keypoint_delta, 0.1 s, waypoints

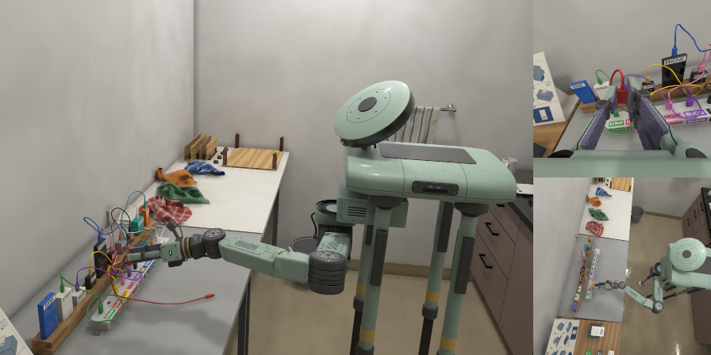R -357 720 1402, -97 23 4, 10 27 96, 16. Base. Camera 1734, 1 31 95, 100 -4 0

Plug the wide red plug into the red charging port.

R489572487499496529497483499 B500500500
